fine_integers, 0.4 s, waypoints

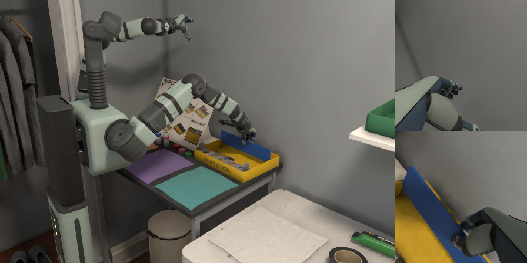R 657 -143 79, 6 13 -99, 96 27 10, 0, tips 13 34 103, 17 48 104, 4 47 104, -11 45 102. L 546 138 560, 79 18 -58, -44 -49 -75, 80, tips 12 7 104, 18 -85 106, 3 -86 105, -11 -86 102. Base. Camera -382 -1270 757, 53 76 -38, 82 -57 0
65658,-14292,7916,-18664,-24845,-2171,33,1279,3435,10287,1650,4774,10398,399,4681,10435,-1111,4479,10153,54596,13842,55993,-21027,10813,-9290,7971,1236,677,10400,1780,-8520,10555,320,-8588,10499,-1083,-8645,10195,0,0,0

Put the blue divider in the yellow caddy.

65626,-14277,7228,-18667,-24849,-2186,0,1726,5738,9083,1670,3059,9528,350,4326,10262,-1006,4242,10107,54581,13833,55999,-21026,10812,-9291,7963,1241,665,10404,1776,-8530,10484,327,-8614,10492,-1087,-8653,10195,-4,1,0
